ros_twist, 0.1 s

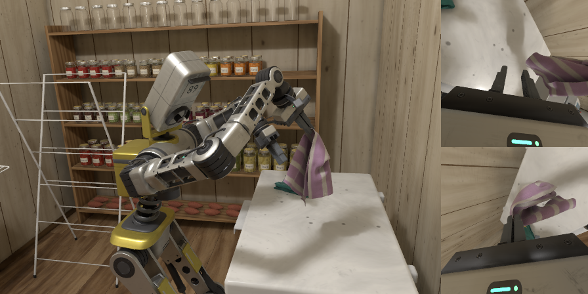R 528 -23 1234, 52 37 -77, -52 -57 -63, 2. L 430 129 1076, 58 -25 -78, 38 -76 52, 31. Base. Camera 570 -1160 1535, -26 92 -30, 97 26 -4

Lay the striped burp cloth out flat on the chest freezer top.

right_twist: {linear: {x: -0.012, y: 0.008, z: 0.017}, angular: {x: 0.01, y: 0.00, z: 0.31}}
right_gripper: {position: 0.000}
left_twist: {linear: {x: -0.003, y: -0.010, z: 0.012}, angular: {x: 0.25, y: -0.20, z: -0.53}}
left_gripper: {position: 0.031}
cmd_vel: {linear: {x: 0.000, y: 0.000}, angular: {z: 0.00}}
